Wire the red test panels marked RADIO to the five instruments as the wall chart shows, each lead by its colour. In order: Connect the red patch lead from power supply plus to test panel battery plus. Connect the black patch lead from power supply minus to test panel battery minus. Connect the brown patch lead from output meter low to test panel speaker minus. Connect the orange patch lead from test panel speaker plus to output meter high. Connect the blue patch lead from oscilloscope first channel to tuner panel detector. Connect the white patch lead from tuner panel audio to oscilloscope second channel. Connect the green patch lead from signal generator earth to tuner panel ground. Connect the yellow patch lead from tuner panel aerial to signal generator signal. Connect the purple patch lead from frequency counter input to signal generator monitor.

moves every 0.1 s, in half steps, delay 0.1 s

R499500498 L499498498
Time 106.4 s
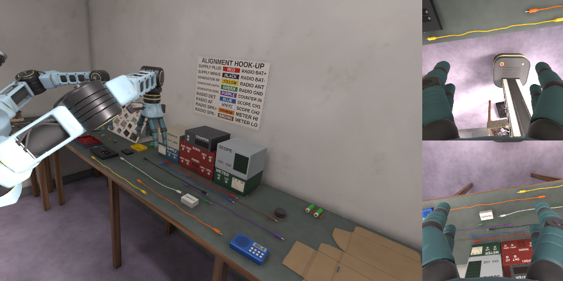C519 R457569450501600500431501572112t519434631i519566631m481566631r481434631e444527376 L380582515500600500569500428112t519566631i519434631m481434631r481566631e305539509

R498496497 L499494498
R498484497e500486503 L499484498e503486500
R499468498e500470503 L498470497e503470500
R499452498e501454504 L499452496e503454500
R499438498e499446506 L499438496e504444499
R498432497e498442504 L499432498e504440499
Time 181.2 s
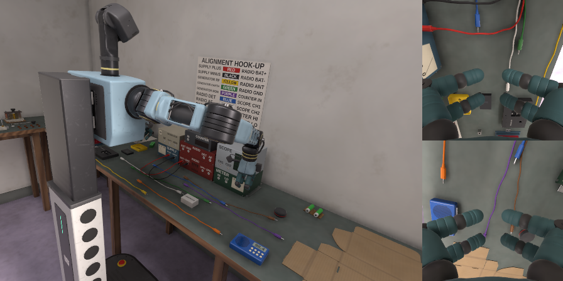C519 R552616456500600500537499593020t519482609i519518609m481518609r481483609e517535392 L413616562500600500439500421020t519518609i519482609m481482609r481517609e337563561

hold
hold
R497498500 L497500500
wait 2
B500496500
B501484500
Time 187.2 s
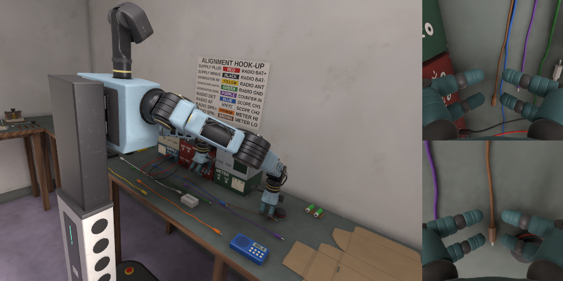C519 R583654462500600500541500591020t519482609i519518609m481518609r481483609e542558410 L504639517500600500439500421020t519518609i519482609m481482609r481517609e428579528

R497526500
R497514500
hold
R497510500i500500501m500500501
hold
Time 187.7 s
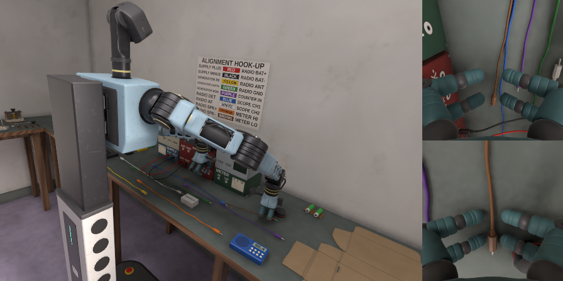C519 R583656462500600500541500591019t519482608i519518608m481517608r481483608e542559412 L504638517500600500439500421020t519518609i519482609m481482609r481517609e428579528

Rr500499501
hold
Rt500504501i500496501m500496501r500504501
hold
Rt500504501i500496501m500496501
Rt500504501i500496501m500496501r500504501
Rt500504501i500496501m500496501r500504501
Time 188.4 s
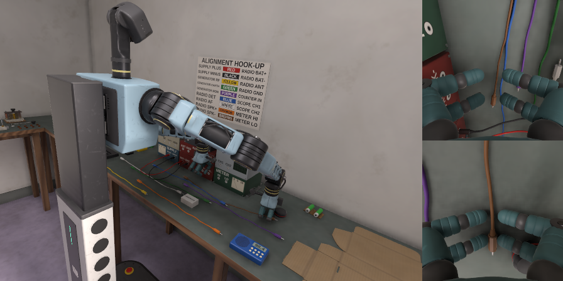C519 R583656463500600500541500591009t519487608i519513608m481513608r481487608e542560412 L504638517500600500439500421020t519518609i519482609m481482609r481517609e428579528

Rt500504501i500496501m500501501r500499501
Rt500504501i500496501
Rt500504501i500496501
Rt500504501i500496501
Rt500504501i500496501
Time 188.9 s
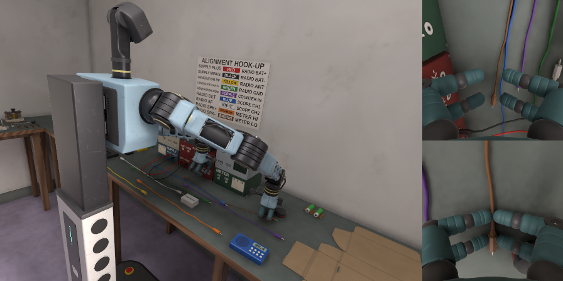C519 R582656463500600500541500591000t519493608i519508608m481513608r481487608e542560412 L504638517500600500439500421020t519518609i519482609m481482609r481517609e428579528

Rt500501500i500499500m500498500r500502500
Rt500504497i500493495m500492496r500508496
Rt500507493i500488490m500487491r500513491
Rt500508493i500486489m500486490r500514490
R496500498t500508494i500487490
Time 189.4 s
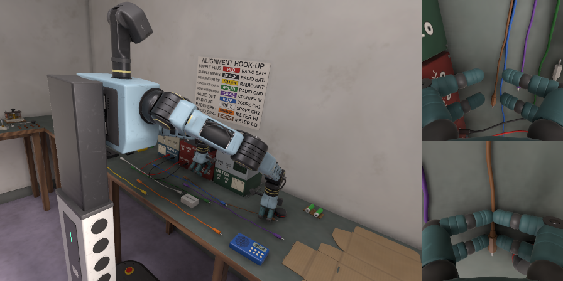C519 R583656463500600500541500591000t519494607i519507607m481511607r481489607e542560412 L504638517500600500439500421020t519518609i519482609m481482609r481517609e428579528

R496486498i500488491m500488492r500512492
R496468498t500507495
R497450500
R497444500
R497450500e503476488
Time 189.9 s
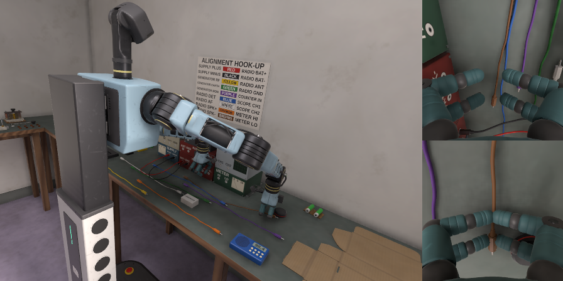C519 R582650462501600500541500591000t519495607i519506607m481511607r481489607e542556409 L504638517500600500439500421020t519518609i519482609m481482609r481517609e428579528

R497464500e505482496
R497480500
hold
hold
hold
R499494496500506500500 L497502500
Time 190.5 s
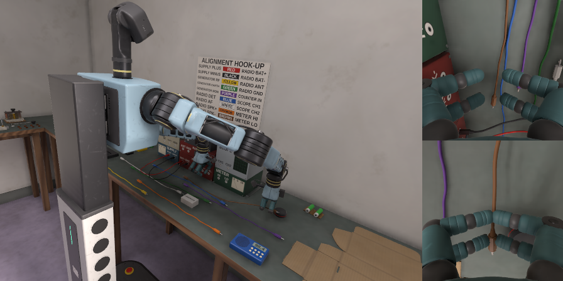C519 R582646462500600500541500591000t519495607i519506607m481511607r481489607e543554407 L504638517500600500439500421020t519518609i519482609m481482609r481517609e428579528

R502490493500512500500 L497506500
R506484488500518500500 L497510500
R513478480500524500500 L496514498
R530478464500524500500 L496518498
R548480453500524500500 L496522498500498500500
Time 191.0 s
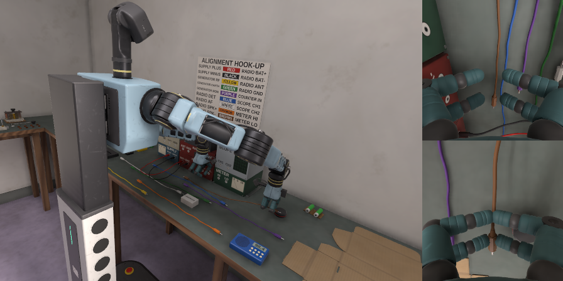C519 R585643459500600500552500585000t519495607i519506607m481511607r481489607e543552405 L504641517500600500439500421020t519518609i519482609m481482609r481517609e428579527

R558484448502516499500 L497524500
R555490453502510499500 L497524500
R534494469 L497528500
R512496486500502500500 L496528498
L494520499
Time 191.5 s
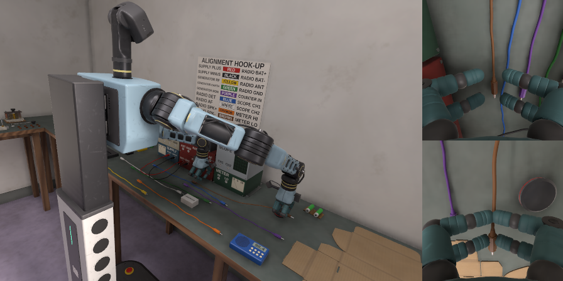C519 R595641451500600501559500581000t519495607i519506607m481511607r481489607e543552405 L504647517499600500440500420020t519518609i519482609m481482609r481517609e428580525

hold
L497502500
hold
hold
hold
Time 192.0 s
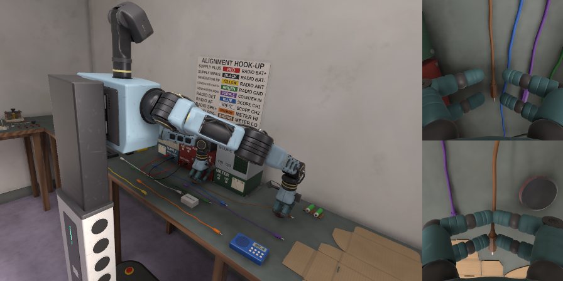C519 R594641451500600500559500581000t519495607i519506607m481511607r481489607e543552405 L504648516500600500440500420020t519518609i519482609m481482609r481517609e428581525

L494508502499492498500t500498499i500502499m500502499r500498499
L492520506499486498500t500495497i500507496m500507496r500493496
L492534506499486498500t500498498i500503498m500503498r500497498
L495540504t500495497i500508495m500508495r500492495
L496538501t500500501i500501501m500501501r500499501
L496530498t500497499i500505498m500505498r500495498
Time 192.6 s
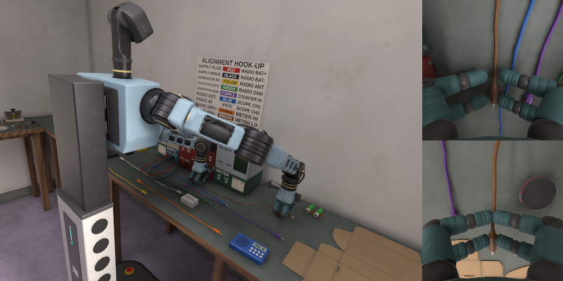C519 R594641451500600500559500581000t519495607i519506607m481511607r481489607e543552405 L503654517500600499446499416010t519514607i519488606m481488606r481512606e428582523

R497498500 L497518500t500502503i500496504m500496504r500504504
Li500496503r500505504
Lt500502502m500495504r500506505
Lt500502502m500496503r500505503
Lt500502502i500497502r500505504
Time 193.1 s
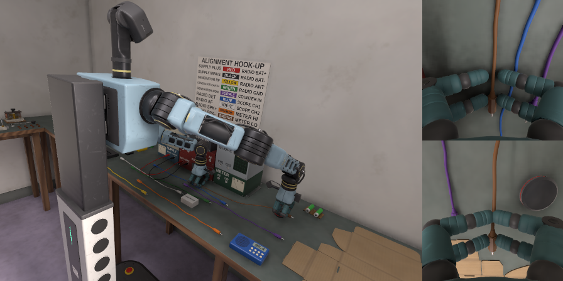C519 R594641451500600500559500581000t519495607i519506607m481511607r481489607e543552405 L503656517500600500445500416010t519513608i519487608m481486607r481513607e429582522

Lt500503502i500496502m500496504r500505504
Lt500497501i500503501m500503502r500497502
Lt500496501
Lm500504501r500496501
Lt500496501i500504501m500499501r500501501
Lt500496501i500504501
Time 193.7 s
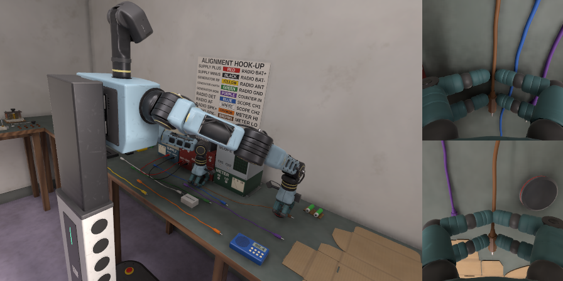C519 R594641451500600500559500581000t519495607i519506607m481511607r481489607e543552405 L503656517500600500445500416004t519509608i519490608m481488608r481512608e429582522

Lt500496501i500504501
Lt500496501i500504501
Lt500495501i500505501
Lt500499499i500503498m500502499r500498499
Lt500495496i500508494m500509495r500491495
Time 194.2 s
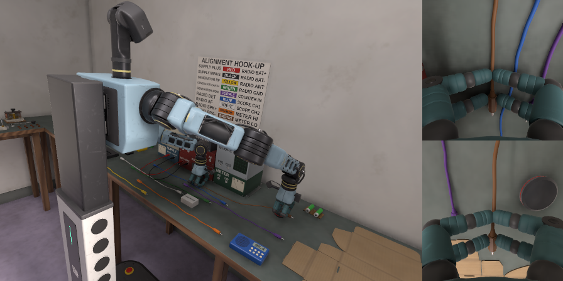C519 R594641451500600500559500581000t519495607i519506607m481511607r481489607e543552405 L503656517501600499445500416000t519506609i519492609m481487609r481513609e429582522

L496510501t500492492i500514489m500514490r500486490
Lt500491493i500514489m500514490r500486490
L494500499
L496486501
L496470501
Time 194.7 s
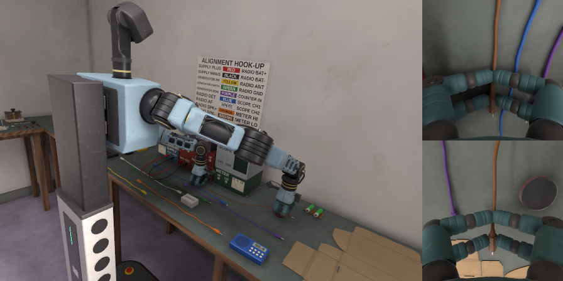C519 R594641451500600500559500581000t519495607i519506607m481511607r481489607e543552405 L503655517500600500445500416000t519506608i519494608m481489607r481511607e428582522

L497452500
L494448499
L496452498
L496466501
hold
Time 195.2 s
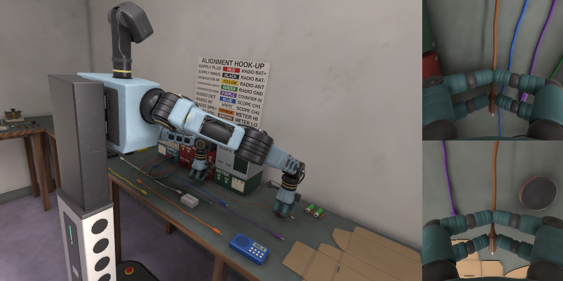C519 R594641451500600500559500581000t519495607i519506607m481511607r481489607e543552405 L503647517501600500446500416000t519506608i519494608m481489607r481511607e427582526

L497492500
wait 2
R497498500
R497496500t500508494i500487489m500487490r500514490 L497496500t500491493i500514489m500514490r500486490
R492484496500496500500t500509493i500486488m500486488r500515488 L495482496500504500500t500490492i500515487m500515488r500485488
R485470494499490498500 L492464493500510500500e501490514
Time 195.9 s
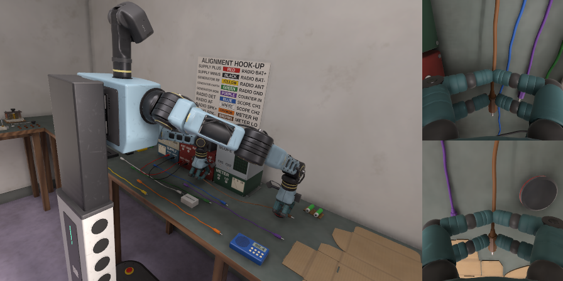C519 R594641451500600500559500581000t519495607i519506607m481511607r481489607e543552405 L503646517500600500445500416000t519506608i519494608m481489607r481510607e427581526

R476450488499484498500m500485488 L489438489501518502500
R469434486500478500500 L486418485501524502500
R457418487500470500500 L484400482501532502500
R443408491500464500500 L481390479501538502500
R427412503500458500500 L479396476501544502500
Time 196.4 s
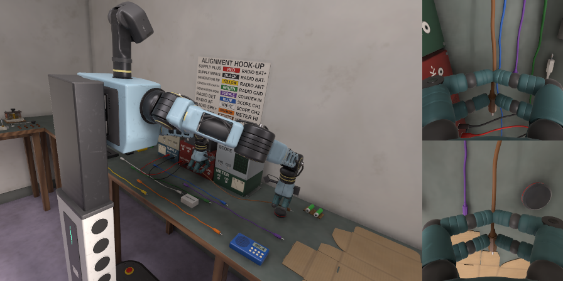C519 R589629449501600500546500589000t519495607i519506607m481511607r481490607e540544394 L501631515500600500433500426000t519505608i519494607m481489607r481510607e426578531

R415420515500456500500 L479410476501546502500
R406432529498456501500 L477428477500548503500
R401442535498456501500 L479438479500548503500e511464524
R398446541498454501500 L479446479500548503500e512452531
R396448542498454501500 L480448477501548502500e514438537
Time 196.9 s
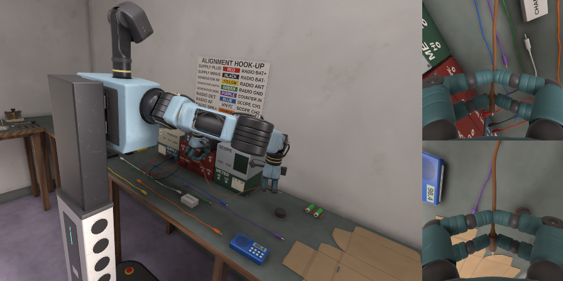C519 R571614453502600500517500599000t519495607i519506607m481511607r481490607e536538387 L497614510500600501412501452000t519505608i519494607m481489607r481510607e427572537

R396448542500454500500 L480448477501548502500e514430537
R398450541500454500500 L480450477501548502500e513434530
R402458543500454500500 L481458482500548503500e509440525
R407470543498454501500 L485468484500548503500e509448518
R414488546498454501500 L490486490501548502500
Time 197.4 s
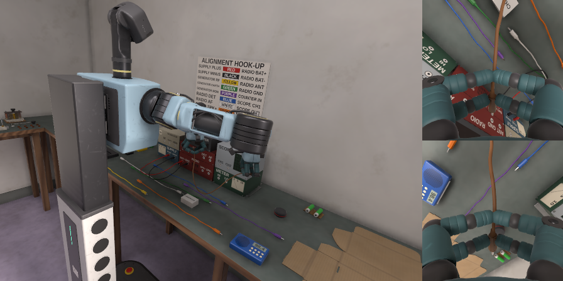C519 R551604462503600500484500599000t519495607i519506607m481511607r481490607e537537388 L494604505500600503401501485000t519505608i519494607m481489607r481510607e429559543

R424504548500454500500 L494504495501548502500
R436528551501456502500 L497528502500548500500
R446550554501456502500 L502550509500548500500
R460576556500456500500e524540565 L508576517500548500500
R471594558502456499500e520546568 L514596522502546499500
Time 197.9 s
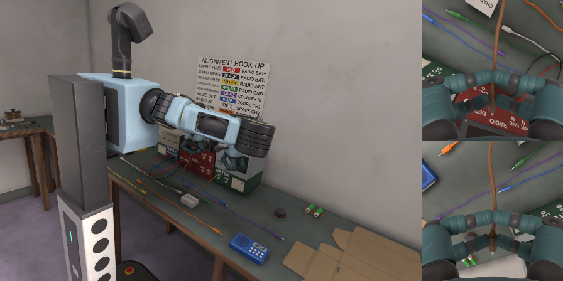C519 R536610474503600501450501587000t519495607i519506607m481511607r481490607e541544398 L494610506501600503403500523000t519505608i519494607m481489607r481510607e428559544

R481608557503458498500 L519612528502546499500e495538484
R485614557502460499500 L522618531502544499500
R491608550502462499500 L524618537502540499500
R496596541503466498500 L527614542502536499500
R500576530503472498500 L531600544500528497500
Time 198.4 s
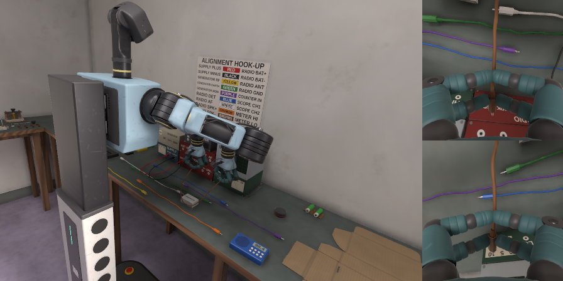C519 R534633485503600502428501569000t519495607i519506607m481511607r481490607e543555412 L499634513501600503415499552000t519505608i519494607m481489607r481510607e428566539

R505556519503480498500 L530582542500522497500
R506536511502486499500 L524560535502514496500
R505524506 L518542527502510496500
R501512504502496499500 L509526516
hold
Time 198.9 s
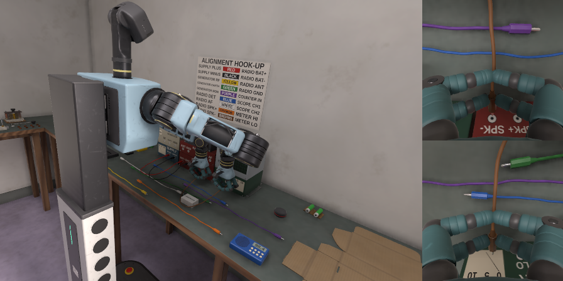C519 R535641488503600503421501561000t519495607i519506607m481511607r481490607e543559416 L504647520502600504421499561000t519505608i519494607m481489607r481510607e431570533

L500502503
hold
hold
L502496506
L505494514
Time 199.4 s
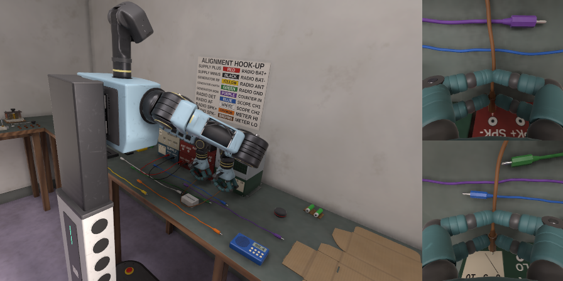C519 R535642488503600503421501561000t519495607i519506607m481511607r481490607e543559416 L505648520503600504421500562000t519505608i519494607m481489607r481510607e431570533

L508494517
L509496516
L508500514
L508504514
L508502514
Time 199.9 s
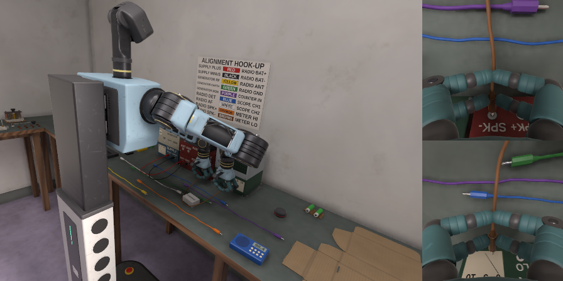C519 R535642488503600503421501561000t519495607i519506607m481511607r481490607e543559416 L507648524503600504421500562000t519505608i519494607m481489607r481510607e433569532

L507500512
L509496516
L509498518
L512498519
L511498521
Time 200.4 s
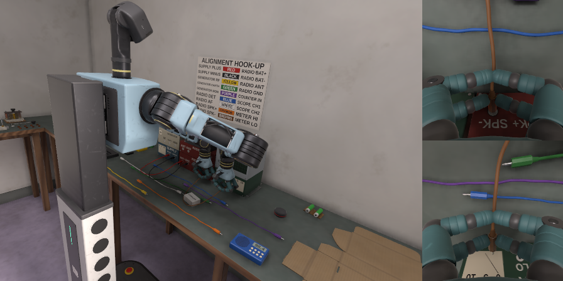C519 R535642488503600503421501561000t519495607i519506607m481511607r481490607e543559416 L509648525503600504421500562000t519505608i519494607m481489607r481510607e435569530

L510498520
hold
L500500507
L496500501
L494500499
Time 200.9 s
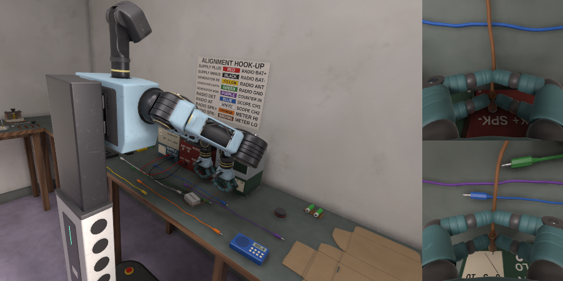C519 R535642488503600503421501561000t519495607i519506607m481511607r481490607e543559416 L509648526503600504421500561000t519505608i519494607m481489607r481510607e435569529

hold
hold
hold
hold
hold
Li500514488
